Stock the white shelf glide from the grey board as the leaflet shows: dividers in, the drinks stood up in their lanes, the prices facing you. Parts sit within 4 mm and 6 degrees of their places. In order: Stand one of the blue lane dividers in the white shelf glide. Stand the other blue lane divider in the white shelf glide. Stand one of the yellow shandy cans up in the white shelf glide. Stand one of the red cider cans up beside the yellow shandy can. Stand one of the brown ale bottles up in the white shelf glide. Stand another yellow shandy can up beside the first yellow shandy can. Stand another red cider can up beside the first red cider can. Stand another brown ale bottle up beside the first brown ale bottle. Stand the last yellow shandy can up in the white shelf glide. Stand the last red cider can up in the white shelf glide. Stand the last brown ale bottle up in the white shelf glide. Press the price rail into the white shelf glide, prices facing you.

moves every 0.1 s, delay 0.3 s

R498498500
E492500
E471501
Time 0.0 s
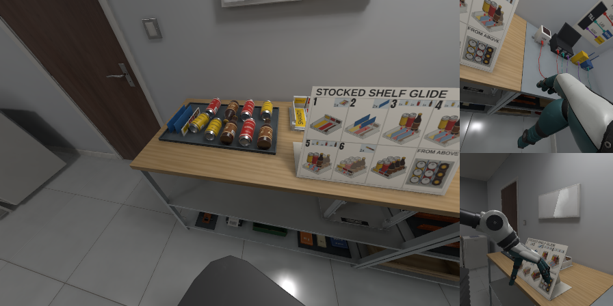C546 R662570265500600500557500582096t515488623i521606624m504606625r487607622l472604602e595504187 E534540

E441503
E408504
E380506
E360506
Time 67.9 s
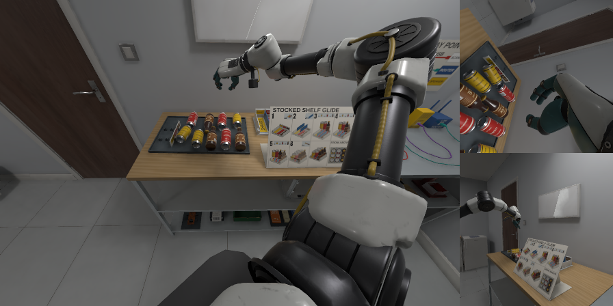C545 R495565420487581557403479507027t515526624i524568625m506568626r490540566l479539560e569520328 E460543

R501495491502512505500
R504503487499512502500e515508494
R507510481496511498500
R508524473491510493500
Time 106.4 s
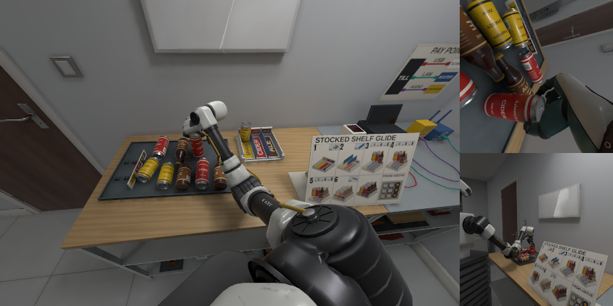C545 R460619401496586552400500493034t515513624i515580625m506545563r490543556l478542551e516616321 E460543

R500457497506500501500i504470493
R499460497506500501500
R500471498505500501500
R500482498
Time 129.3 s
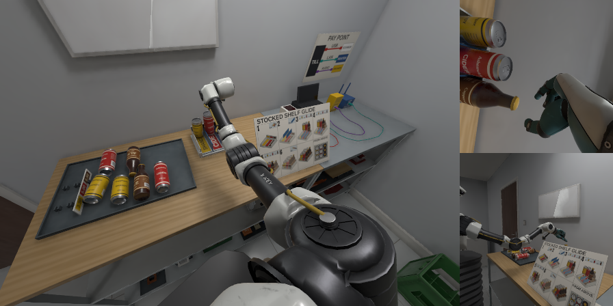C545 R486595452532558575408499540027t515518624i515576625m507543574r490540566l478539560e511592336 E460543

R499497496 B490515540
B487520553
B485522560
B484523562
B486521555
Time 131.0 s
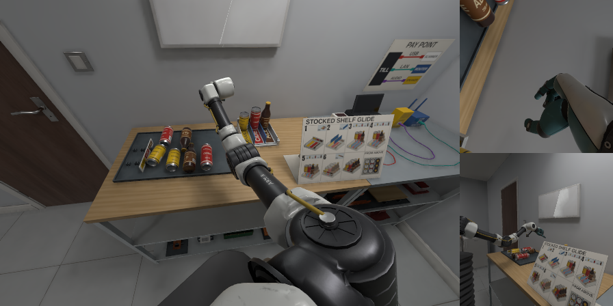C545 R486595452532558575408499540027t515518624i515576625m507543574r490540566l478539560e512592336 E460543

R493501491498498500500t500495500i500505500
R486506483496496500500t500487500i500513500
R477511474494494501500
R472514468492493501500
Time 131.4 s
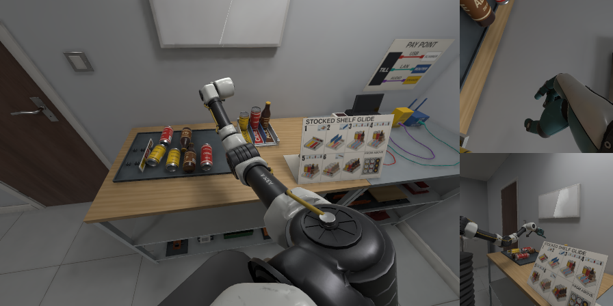C545 R486595452532558575408499540027t515518624i515576625m507543574r490540566l478539560e511592336 E460543

R469516465490492501500
R467517464489491501500
R467517464490491502500
R467517464490491502500
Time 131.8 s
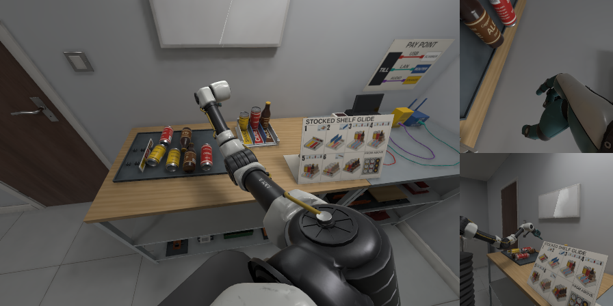C545 R477600443526564572406501533045t515506624i515588625m507543574r490540566l478539560e510597333 E460543

R467518465490491501500
R467517465490490501500
R467518464489490501500
R467517464489491502500
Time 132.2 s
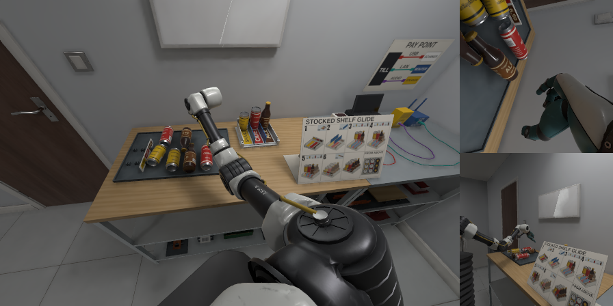C545 R461609427514576563402503519046t515505624i515589625m507543574r490540566l478539560e504604327 E460543

R467517465490491502500
R467517465490491501500
R468517466490491501500
R470516468491492501500
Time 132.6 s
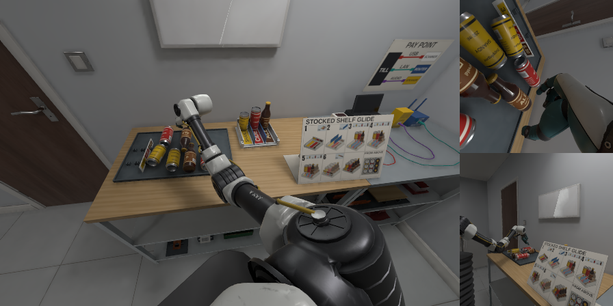C545 R449617414506584554400503506046t515505624i515589625m507543574r490540566l478539560e500606323 E460543

R476512474493494501500
R483508481495496501500
R491503489497497501500
hold
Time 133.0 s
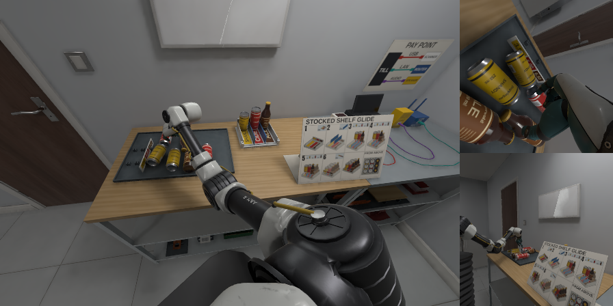C545 R435625400498591542400501493046t515505624i515589625m507543574r490540566l478539560e494607318 E460543

R500498499
hold
hold
R500508499
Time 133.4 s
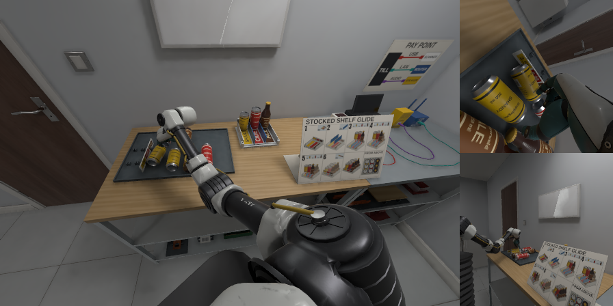C545 R430628395496593537401500489046t515505624i515589625m507543574r490540566l478539560e492607317 E460543

R501519499
R501526499
R500525499
R500523498
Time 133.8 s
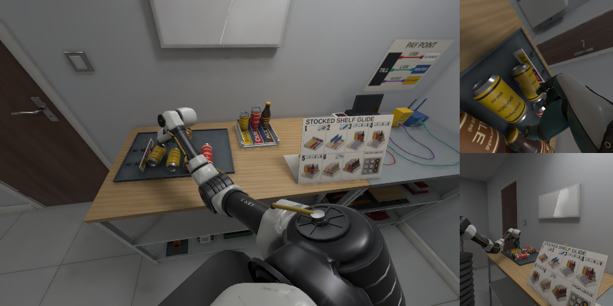C545 R430631395496593537401500489046t515505624i515589625m507543574r490540566l478539560e492607317 E460543

R500519498t500507500i500495500
R500509499t500513500i500488500
R500503498t500513500
Rt501500500i500501500
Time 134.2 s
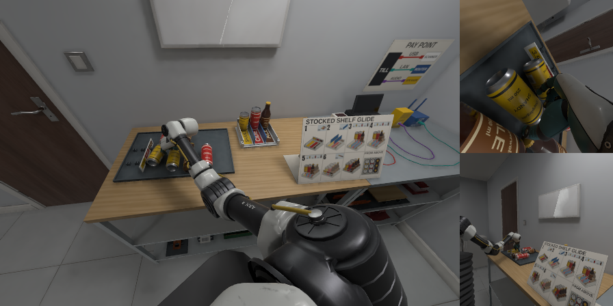C545 R431642395496593537401500489044t515506624i515588625m507543574r490540566l478539560e494611314 E460543

Rt501504500i501497500m500500499r500500499l501500499
Rt501510499i501490499m500500497r500500497l501500497
Rt501513499i501487499m500500497
Ri501489499m500500497r500500497l501500497
R499494500t501516498i501485498m500500497r500500497l501501497
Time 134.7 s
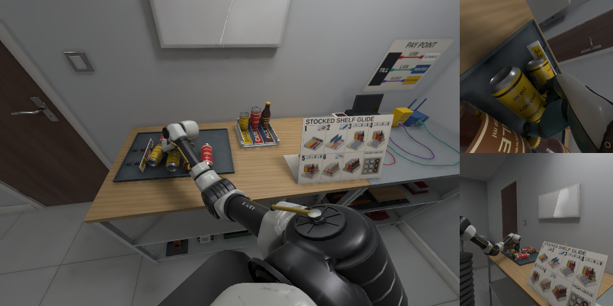C545 R431643395496593538401500489035t515512624i515582626m507544573r490540566l479539559e494611314 E460543

R499486503m500500497
R499474504m500500497r500500497l500500498
R500464503t501516498m500500497l500500498
R501463494m500500497r500501497l500500498
R502468481
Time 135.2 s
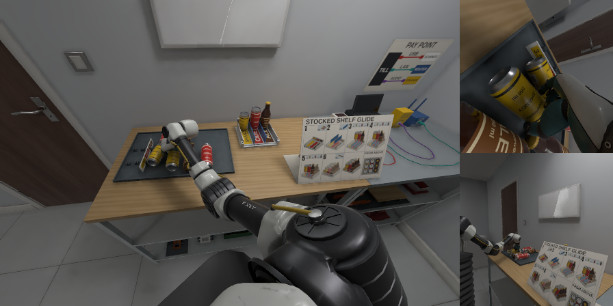C545 R430640396496593537401500489034t515513624i515580625m507544568r490540561l479540554e493609316 E460543

R503479471m500501498r500501498l500501499
R503489469
R503496471
R502499476m500501499r500501499l500501499
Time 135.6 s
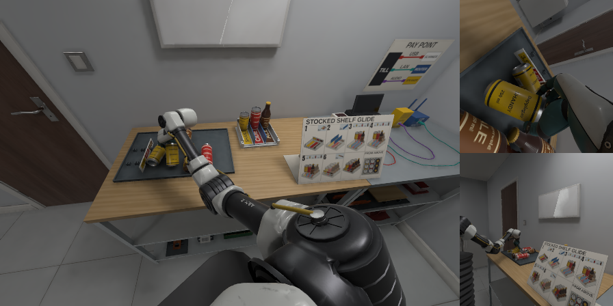C545 R431629393495593538401500489034t515513624i515580625m507544565r490541558l479540552e492609315 E460543

R502501484
R501501492
R500501497r499502499
hold
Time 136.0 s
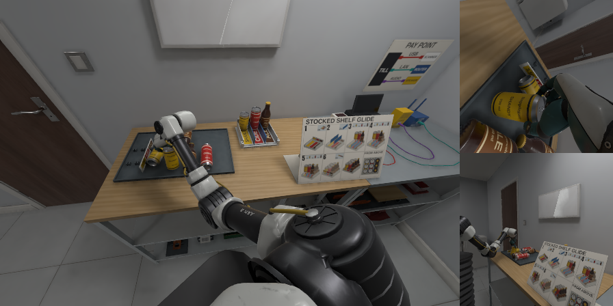C545 R432626382495592538401499489034t514513624i514580625m507545563r490541557l478541552e492615308 E460543

hold
R500490498503500500500t502519497i503482497
R500478498507500500500t503528494i504473494
R500463498512500501500t502530493i503472494
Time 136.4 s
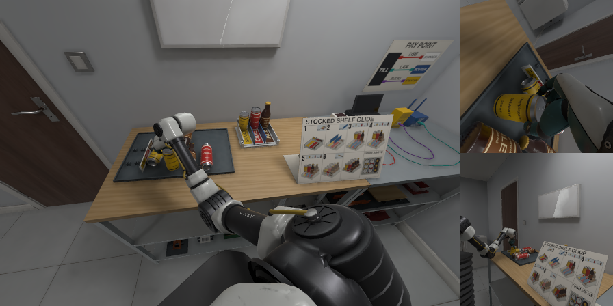C545 R432626381495592538401499489034t514513624i514580625m507545563r490543556l478542551e492616307 E460543

R504455499514501501500t501531493i502471493
R518462507512502501500
R534477518508503500500
R544490526504503500500
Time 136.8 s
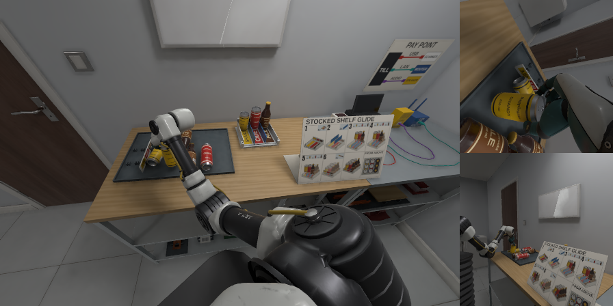C545 R432616381495587549401500489034t515514624i515580625m507545563r490543556l478542551e490616305 E460543

R546495528501503500500
R546497528500503500500
R546497527500504500500
R546498526500504500500
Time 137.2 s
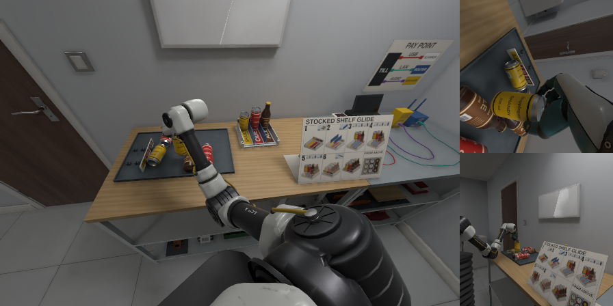C545 R447608389497582557400501493034t515514624i514580625m507545563r490543556l478542551e497616311 E460543

R546497526500504500500
R547498527500503500500
R547498528500503500500
R546497527500504500500
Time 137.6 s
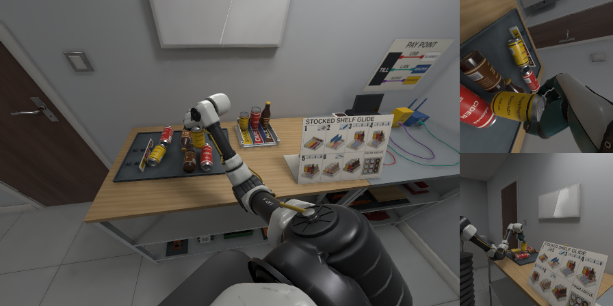C545 R466608401500582557400501498034t515514624i514580625m507545563r490543556l478542551e518615321 E460543

R546497527501504500500
R546497527501504500500
R547497527501504500500
R546498527500503500500
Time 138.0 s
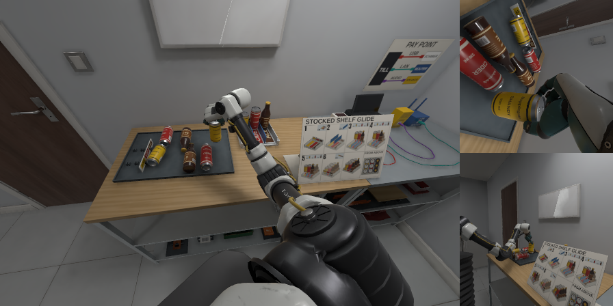C545 R486608413502582556400501504034t515514624i514580625m507545563r490543556l478542551e538609328 E460543

R546498526500503500500
R545497526500504500500
R542496525501504500500
R534497519
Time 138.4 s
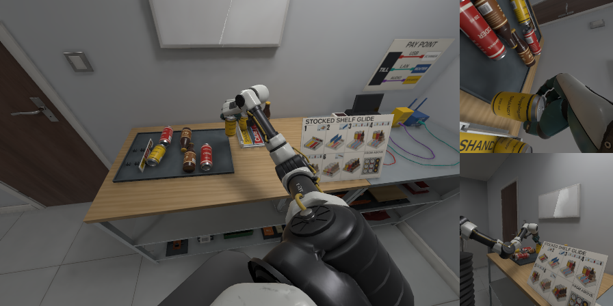C545 R505608425505582556400500508034t515514624i514580625m507545563r490543556l478542551e553600331 E460543

R525497513500502500500
R516497508
R510497505
R507497502501501499500
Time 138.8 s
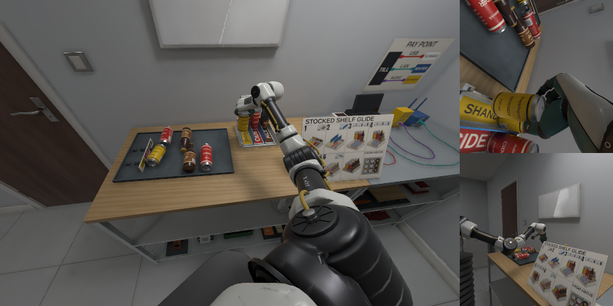C545 R522608436507582556401500513034t515514624i514580625m507545563r490543556l478542551e558592334 E460543

R504496500
R502497499
Rt500531493
R500497498
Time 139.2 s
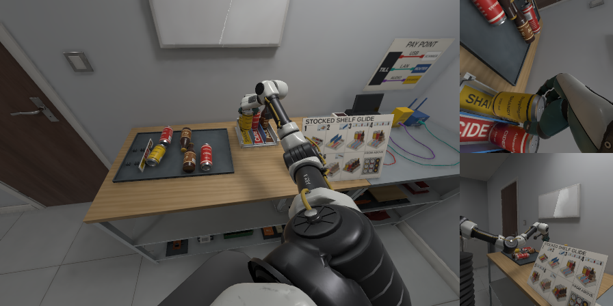C545 R526608438508582556401500514034t515514624i514580625m507545563r490543556l478542551e557590335 E460543

hold
hold
R500503500502500500500
R499510502505500500500
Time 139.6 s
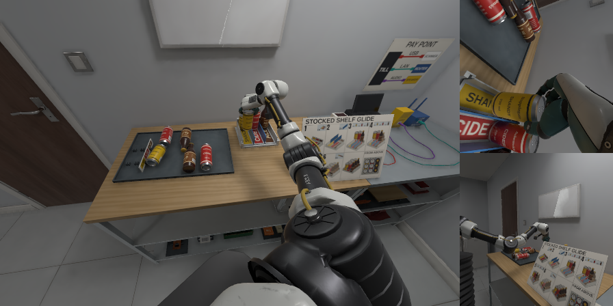C545 R526608438509582556401500514034t514514624i514580625m507545563r490543556l478542551e557590335 E460543

R499516503
R499519504
R499518504
R498515502
